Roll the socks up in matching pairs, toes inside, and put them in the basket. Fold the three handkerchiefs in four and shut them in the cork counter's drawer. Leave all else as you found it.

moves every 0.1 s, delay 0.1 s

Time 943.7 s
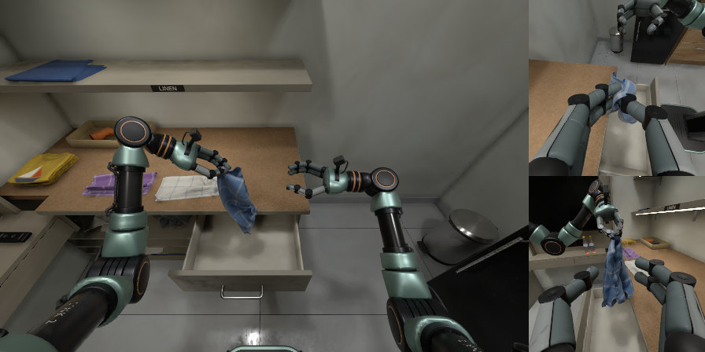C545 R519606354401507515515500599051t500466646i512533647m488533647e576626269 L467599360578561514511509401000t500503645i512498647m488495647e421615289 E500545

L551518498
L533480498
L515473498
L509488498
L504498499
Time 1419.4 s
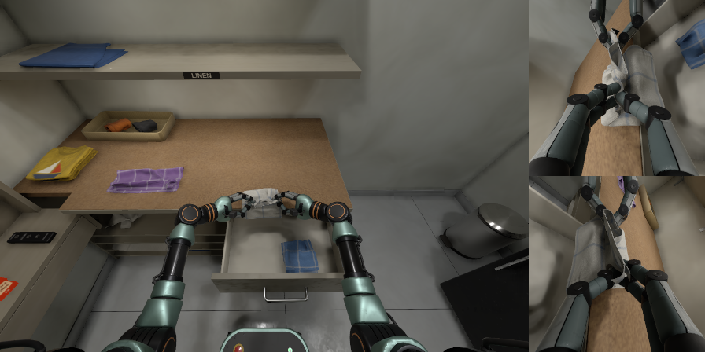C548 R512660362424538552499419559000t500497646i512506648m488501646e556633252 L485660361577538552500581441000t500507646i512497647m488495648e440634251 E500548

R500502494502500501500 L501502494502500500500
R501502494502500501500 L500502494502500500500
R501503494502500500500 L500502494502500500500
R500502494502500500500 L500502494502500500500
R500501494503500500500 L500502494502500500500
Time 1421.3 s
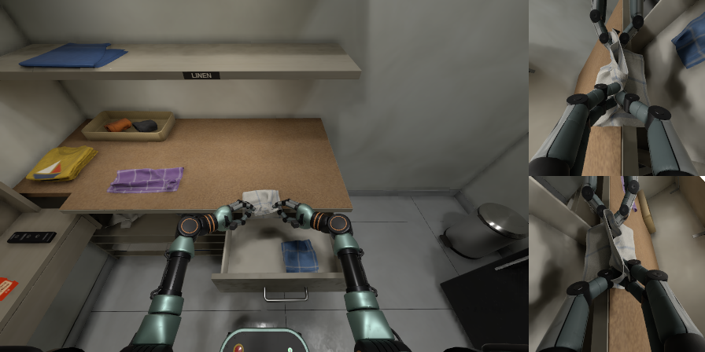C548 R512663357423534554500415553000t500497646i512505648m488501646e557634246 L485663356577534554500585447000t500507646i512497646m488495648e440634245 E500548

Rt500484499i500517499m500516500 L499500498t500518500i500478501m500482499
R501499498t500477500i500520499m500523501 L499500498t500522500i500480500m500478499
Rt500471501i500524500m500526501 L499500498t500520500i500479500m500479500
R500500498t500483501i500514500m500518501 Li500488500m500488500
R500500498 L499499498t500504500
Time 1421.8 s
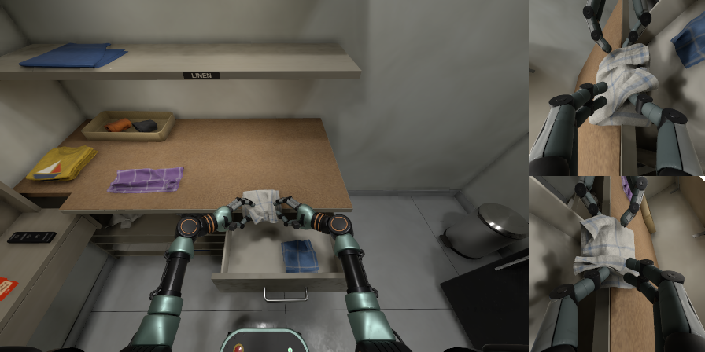C548 R512663357423534554500415553029t500476645i512523646m488521646e557634246 L485663355577534554500585447034t500527646i512477647m488475646e440635245 E500548

Rt500499500m500503500 L499499498
R501499498m500501500
L499500498
R500500498
R500500498
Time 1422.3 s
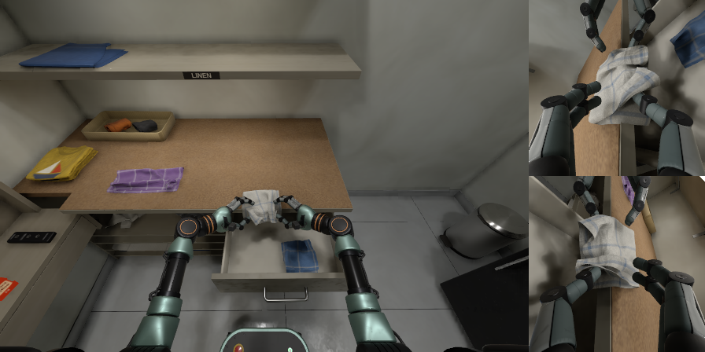C548 R513663356423534554500415553044t500469645i512530646m488530647e557634245 L484664355577534554500585447044t500531646i512470647m488470647e439635244 E500548

L499499499
R501499498 L499499498
hold
hold
hold
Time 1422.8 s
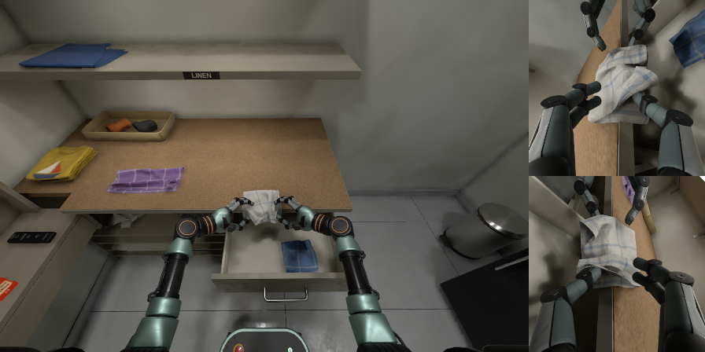C548 R513663356423534554500415553044t500469645i512530646m488530647e558634245 L484664355577534554500585447044t500531646i512470647m488470647e439635244 E500548

R503499498 L497499498
R506499497 L493499497
R508499496 L492499496
R508498496 L492499496
R509498496 L492499496
R508499496 L492499496
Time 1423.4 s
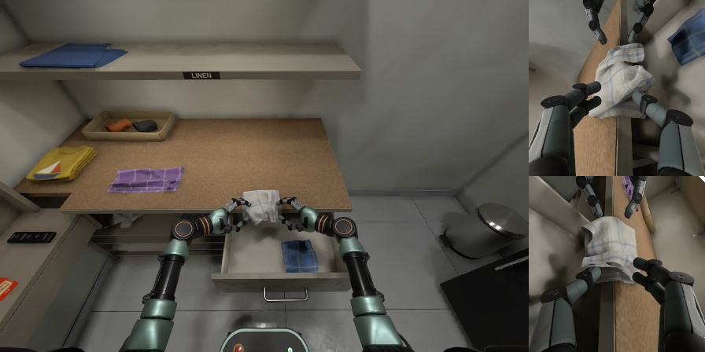C548 R516663354423534554500415553044t500469645i512530646m488530647e561634243 L481664353577534554500585447044t500531646i512470647m488470647e435635242 E500548

R508499496 L491499496
R509499496 L491499496
R510498496 L489498496
R511498495 L487497496
R513498495 L486497496
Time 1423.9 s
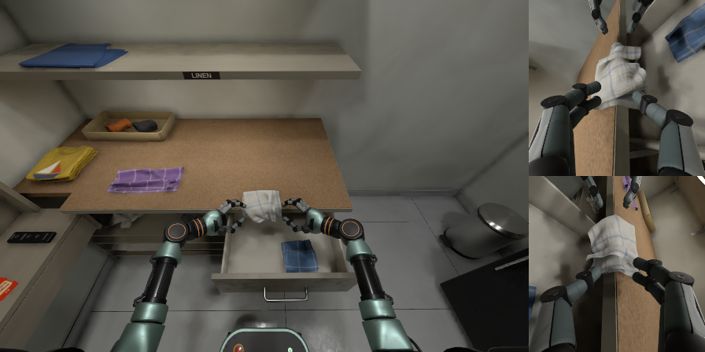C548 R521663353423534554500415553044t500469645i512530646m488530647e566634242 L475663352577534554500585447044t500531646i512470647m488470647e430634241 E500548

R513497496 L486498496
R513497496 L486498496
R511498496 L487498496
R507499497 L492498497
hold
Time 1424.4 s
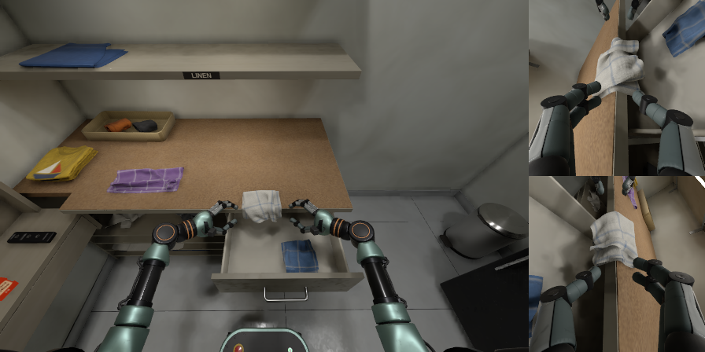C548 R527662351423534554499415553045t500469645i512530646m488530647e571634240 L469663350577534554500585447044t500531646i512470647m488470647e424633239 E500548

R501499499
hold
hold
hold
hold
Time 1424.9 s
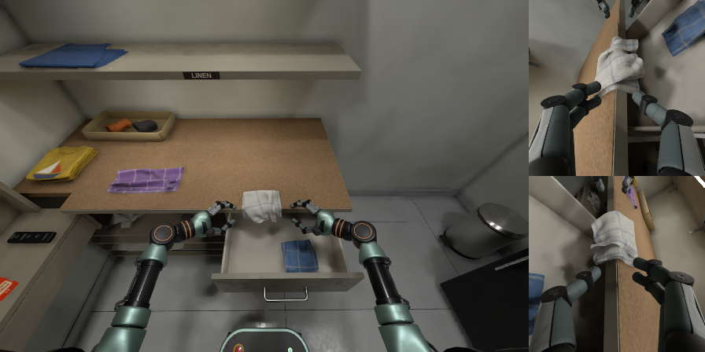C548 R528662351423534554500415553045t500469645i512530646m488530647e572633240 L468662350577534554500585447044t500531646i512470647m488470647e423633239 E500548

R499502500506500497500t500496500i500504500m500505500 L498502501506501502500t500504500i500496500m500496500
R499505502511499495500t500487500i500513500m500513500 L497505502512501505500t500512500i500488500m500488500
R498507502513499494500t500485500i500515500m500515500 L497507502514501506500t500516500i500484500m500485500
R498507502514498494500 L498507502514502506500t500512500i500488500m500488500
R499507501514498494500m500506500 L498508503513502506500
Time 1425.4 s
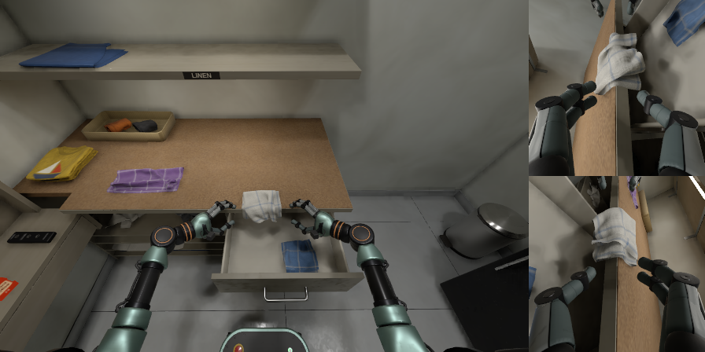C548 R527664352424532557494409542065t500458645i512540647m488540647e570634239 L467664351576531558494591459063t500541646i512461647m488461647e424633239 E500548

R499507502514498494500 L497507503514502507500
R499507502514498494500 L497507503514501507500
R498506503513498494500 L498507503513501506500
R496503506508499496500 L501504506508501503500
R494501509 L505500510
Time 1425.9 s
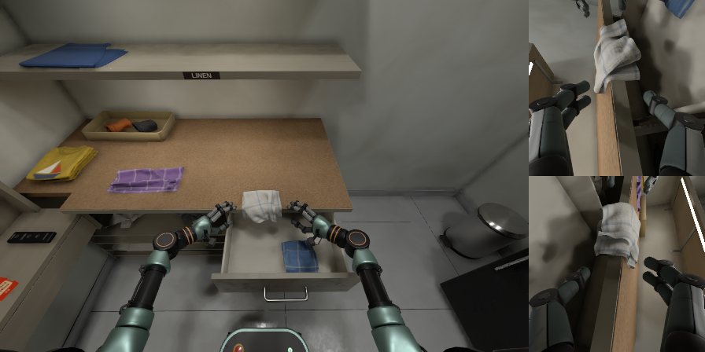C548 R527668353425525562482403518075t500453645i512546646m488545647e568634240 L466668353574525562483597482075t500547646i512455647m488455647e425634240 E500548

R493499511501500500500 L507498512
R494499511 L507499511
R494499511 L506498511
R493498511 L506498511
R493498512 L506498512
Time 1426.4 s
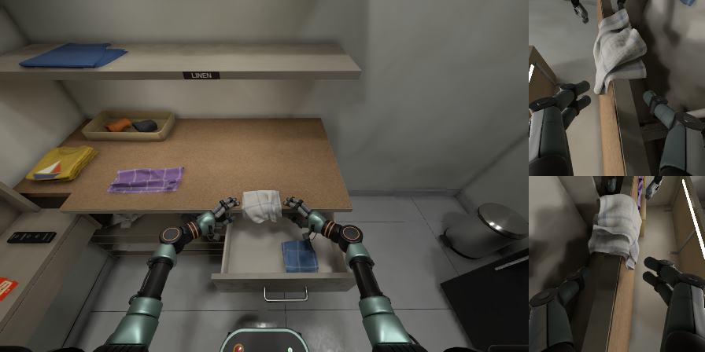C548 R523669359425524562481403515075t500453645i512546646m488545647e565634245 L469669359575524562482597484075t500547646i512455647m488455647e428634246 E500548

R494499511 L507499510
R492499506 L509499507
R490499502 L511499502
R490498500 L512499500
R490499499 L512499499
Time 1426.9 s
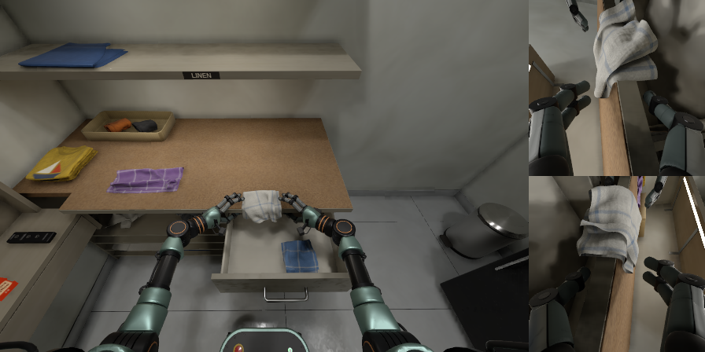C548 R519668363425524562481403515075t500453645i512546646m488545647e561634250 L473669363575524562482597484075t500547646i512455647m488455647e432634250 E500548

R489499499 L512499500
R489499500 L512499500
R490499500 L512499500
R489499500 L513499500
R489499500 L513499500
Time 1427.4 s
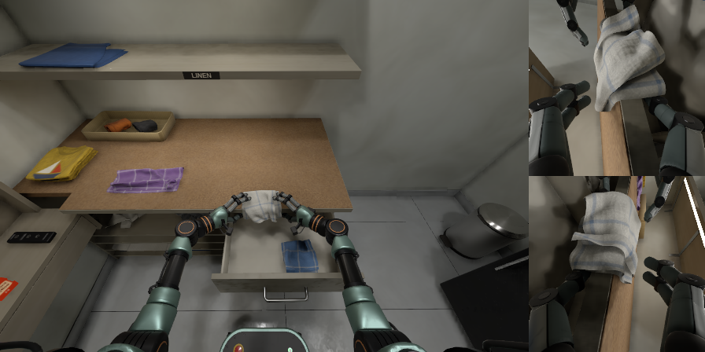C548 R514668364425524562481403515075t500453645i512546646m488545647e557634250 L480669364575524562482597484075t500547646i512455647m488455647e437634250 E500548

R490499500 L512499500
R490499500 L512499500
R490499499 L511498499
R494498496 L507497496
R498496492 L503497492
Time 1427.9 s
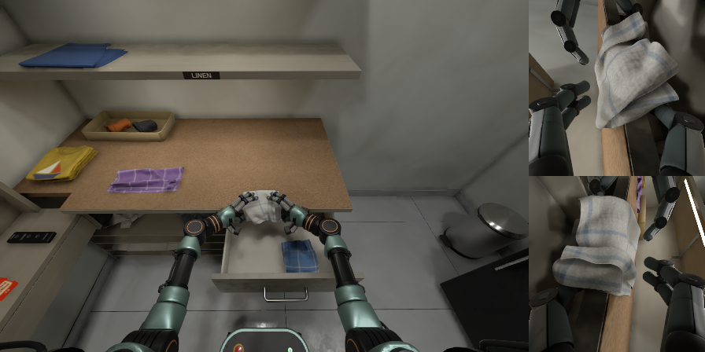C548 R508668364425524562481403515075t500453645i512546646m488545647e553634251 L486668364575524562482597484075t500547646i512455647m488455647e441634251 E500548

R500495490 L500496490
R500495490 L500495490
R500496490 L500496491
R500496490 L500496491
R500496491 L500496490
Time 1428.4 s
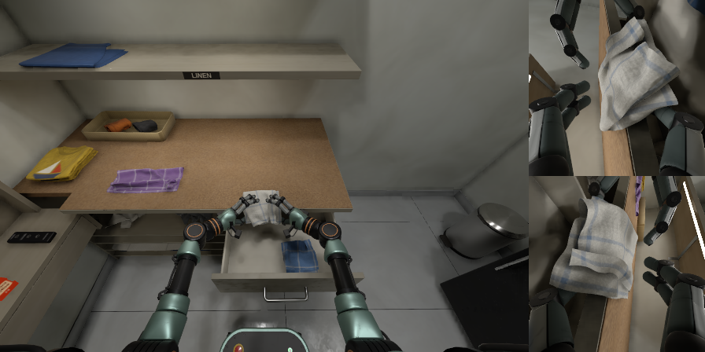C548 R508666360426524562481403515075t500453645i512546646m488545647e552634245 L487667360575524562482597484075t500547646i512455647m488455647e442634245 E500548

R500496490 L500496490
R500494491 L500494491
R500494493 L500494493
R500493494 L500493494
R500493494 L500493493
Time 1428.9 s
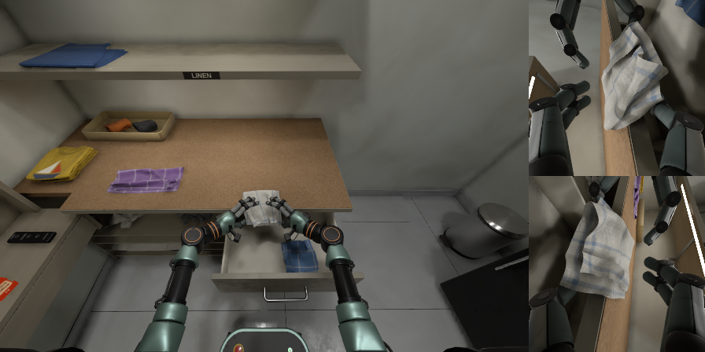C548 R508664356426524562481403515075t500453645i512546646m488545647e552634241 L487665356575524562482597484075t500547646i512455647m488455647e442635241 E500548

R500494493 L500493493
R500493493 L500493493
R500493493 L500494493
R500493494 L500493494
R500494495 L500493495
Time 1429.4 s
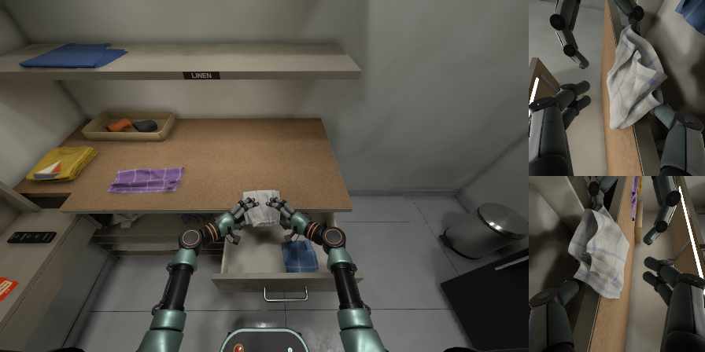C548 R508661352426524562481403515075t500453645i512546646m488545647e551635237 L487662352575524562482597484075t500547646i512455647m488455647e443635237 E500548

R500494496 L501493497
R500494497 L501494497
R500494497 L500494497
R500494497 L500495496
R500494496 L500495497
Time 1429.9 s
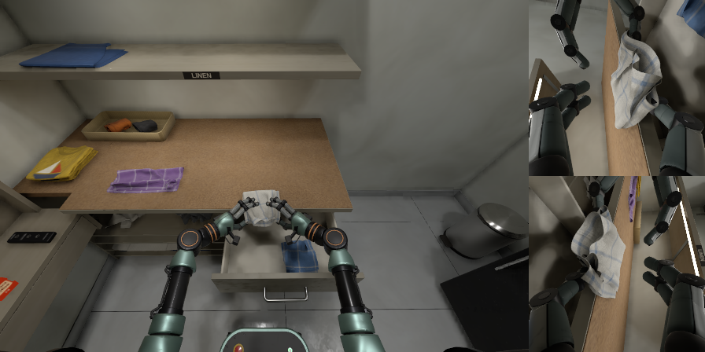C548 R508659351426524562481403515075t500453645i512546646m488545647e551634235 L487659351575524562482597484075t500547646i512455647m488455647e443635235 E500548

L500495498
hold
R500499500
hold
hold
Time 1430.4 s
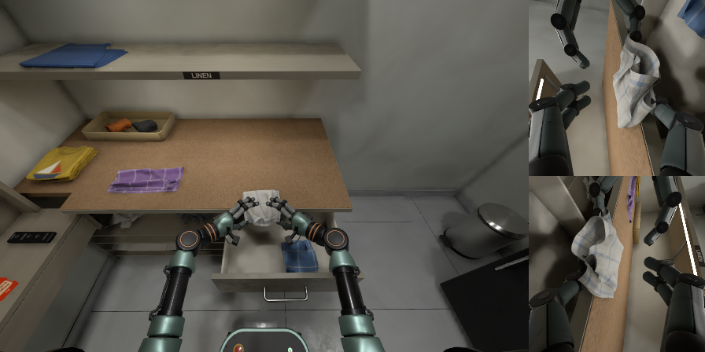C548 R508657350425524562481403515075t500453645i512546646m488545647e551634235 L487657351575524562482597484075t500547646i512455647m488455647e443635235 E500548

hold
R500500499499500499500t500505500i500495500m500495500 L500500500499500502500t500495500i500505500m500505500
R500501500498500499500 L501501500497500503500
R499501500498500498500t500505500i500495500m500495500 L501502500496500503500m500505500
R499502500498500498500t500505500i500495500m500495500 L501502501496500503500t500496500i500505500m500505500
R500502500498499498500t500505500i500495500m500495500 L501501501496500503500t500495500i500505500m500505500
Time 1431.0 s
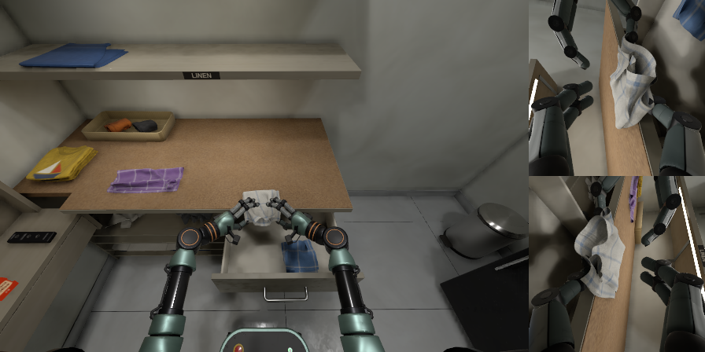C548 R507658351426527562480404518067t500458645i512541646m488541647e550634235 L487658351574528561479596481067t500543646i512459647m488459647e444635236 E500548

R500501500498499499500t500505500i500495500m500495500 L501501500496500503500i500505500m500505500
R500501500498500498500t500505500i500495500m500495500 L501502500496500503500t500495500i500505500m500505500
R500501500498500498500t500505500i500495500m500495500 L501502500496500503500t500495500i500505500m500505500
R499501500498499498500t500505500i500495500m500495500 L501501500496501503500t500495500i500505500m500505500
R500502500498499499500t500505500i500495500m500495500 L501501501496501503500t500495500i500506500m500505500
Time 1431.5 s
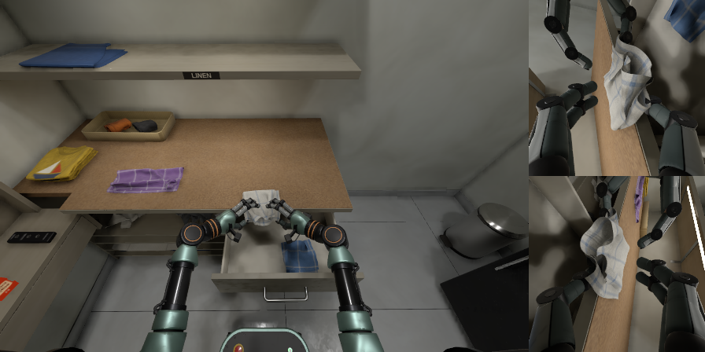C548 R507659351426532560476405521053t500465645i512534646m488534647e550634237 L487660351572537559474593474053t500536646i512466647m488466647e445635237 E500548

R500502500498500498500t500505500i500495500m500495500 L501501501496500503500t500495500i500506500m500505500
R500502500498500498500t500505500i500495500m500495500 L501502500496500503500t500494500i500506500m500505500
R499501500498499498500t500505500i500495500m500494500 L502502500496500503500t500494500i500506500m500505500
R499502499497499499500t500505500i500495500m500494500 L501502500496500503500t500494500i500506500m500505500
R500502499498500499500t500505500i500495500m500494500 L500501500497500502500t500494500i500506500m500505500
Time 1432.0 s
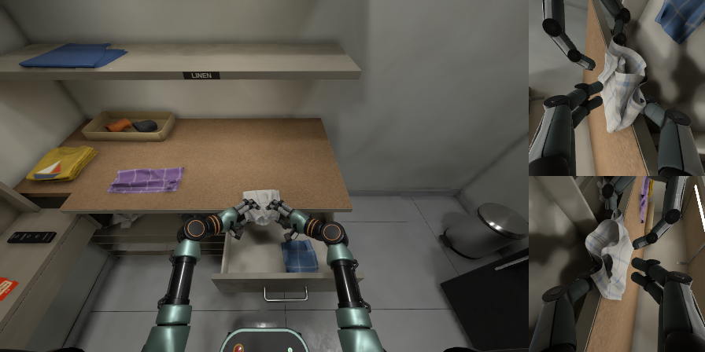C548 R507661351427536558473407524038t500472645i512527646m488527647e549634238 L488661352570545555469589467038t500528646i512474647m488473647e447634240 E500548

R501502499499500499500t500505500i500495500m500494500 L500501499498501501500t500494500i500506500m500505500
R501501498499500499500t500505500i500495500m500494500 L499502498499501501500t500494500i500506500m500505500
R501502498498499499500t500505500i500495500m500494500 L499502498499500501500t500494500i500506500m500505500
R501502498t500505500i500495500m500494500 L499502498498500502500t500494500i500506500m500505500
R501502499499500499500t500505500i500495500m500494500 L499502499t500494500i500506500m500505500
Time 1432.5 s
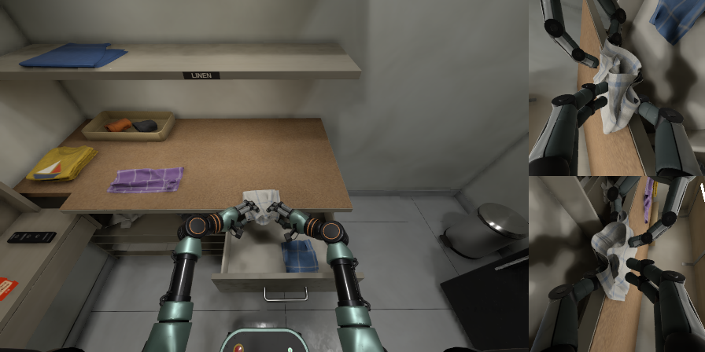C548 R507662351427539556472408527023t500480645i512520646m488518647e550634239 L488663352569549553466587464021t500519646i512482647m488480647e448634241 E500548

R501502499499500499500t500505500i500495500m500494500 L499502499498501501500t500494500i500506500m500505500
R500502499t500505500i500495500m500494500 L499502498498500501500t500494500i500506500m500505500
R501502499499499500500t500505500i500495500m500494500 L499502498498500501500t500494500i500506500m500505500
R501502499498499499500t500505500i500495500m500494500 L500502498499500502500t500494500i500506500m500505500
R501501499t500505500i500495500m500494499 L499502499499501502500t500494500i500506500m500506500
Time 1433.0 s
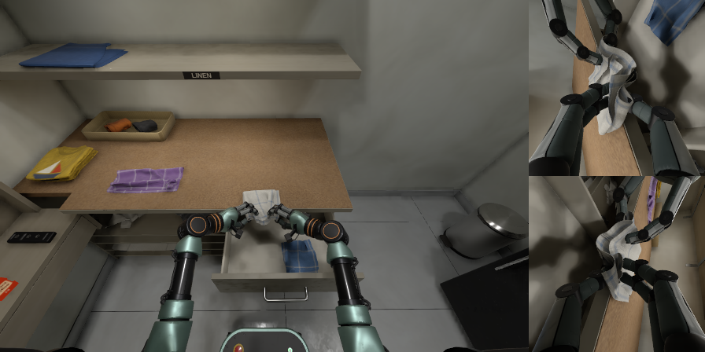C548 R508664351427541555470409529008t500487645i512513647m488510647e550634239 L488664351568552551464585461004t500510646i512491647m488487647e448634242 E500548

R500501498499500499500t500505500i500495500m500494499 L499501498498501501500t500494499i500507499m500506499
R501502498t500505500i500495500m500494500 L499501498498500501500t500497499i500507499m500507500
R501502498499500500500t500506500i500494500 L499501499498500501500i500505498m500507499
R501501499t500502499i500494499m500494499 L500501499m500508499
Ri500493499 Lt500495498i500505498
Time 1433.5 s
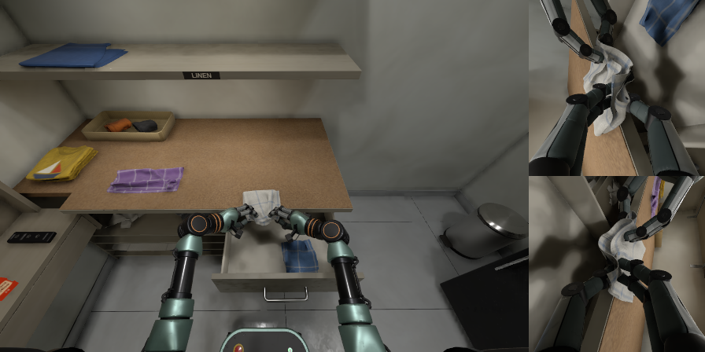C548 R508666350427543553469410531000t500491647i512508648m488506649e551634240 L487666351567556549462583459000t500510648i512494649m488492648e448634243 E500548

Rt500509496i500494497m500492496 Lt500486493i500512495m500510495
Rt500519491i500488494m500485493 Lt500476488i500519491m500517491
Rt500528485i500482490m500479488 Lt500470482i500525487m500522487
Rt500529483i500479488m500477487
Lm500521489
